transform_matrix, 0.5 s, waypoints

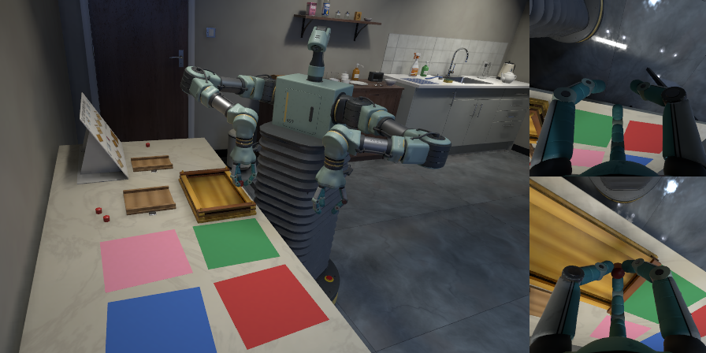R 407 -41 96, -1 -1 -100, 50 87 -1, 15, tips 0 -15 146, 14 7 145, -13 8 146. L 380 298 117, 0 0 -100, -26 97 0, 42, tips 0 29 147, 25 -15 147, -25 -14 147. Base. Camera 1347 702 693, -75 -51 -43, -59 80 9
right matrix: -0.866 0.500 -0.005 0.407 0.500 0.866 -0.009 -0.041 0.000 -0.010 -1.000 0.096; gripper: 0.015; thumb: 0.000 -0.015 0.146; index: 0.014 0.007 0.145; middle: -0.013 0.008 0.146
left matrix: -0.966 -0.257 -0.002 0.380 -0.257 0.966 -0.004 0.298 0.003 -0.004 -1.000 0.117; gripper: 0.042; thumb: 0.000 0.029 0.147; index: 0.025 -0.015 0.147; middle: -0.025 -0.014 0.147
base: 0.000 0.000 0.000

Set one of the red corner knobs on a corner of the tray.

right matrix: -0.867 0.498 -0.003 0.428 0.498 0.867 0.003 0.036 0.004 0.001 -1.000 0.098; gripper: 0.000; thumb: 0.000 -0.009 0.143; index: 0.005 0.002 0.140; middle: -0.005 0.002 0.141
left matrix: -0.966 -0.257 -0.002 0.380 -0.257 0.966 -0.007 0.297 0.004 -0.007 -1.000 0.117; index: 0.024 -0.015 0.147
